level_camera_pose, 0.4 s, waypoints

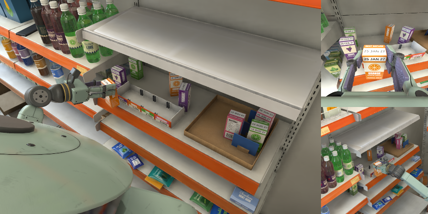R -225 533 727, 74 30 60, 63 0 -78, 51. Base. Camera 1417, -2 67 75, 100 4 0
R444633432574530560563500422051 B500500500

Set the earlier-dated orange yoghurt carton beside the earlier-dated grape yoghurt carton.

R435636448562530572576500435049
